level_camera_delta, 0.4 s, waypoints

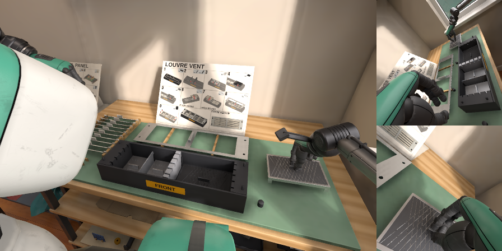R 334 440 468, 2 100 5, 28 -5 96, 0, tips 15 40 125, 24 54 126, 6 55 125, -9 40 59, -21 39 54. L -347 233 542, 20 98 2, -97 20 -13, 14, tips 15 -32 124, 24 -61 126, 7 -61 125, -10 -40 66, -21 -39 59. Base. Camera 499, -1 52 85, 100 1 0

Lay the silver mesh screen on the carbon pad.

R489432499t502516494i498490496m500494497r499501498l500501499 L499500500500500500501t500500500i500500500m500500500r500499499l500500500
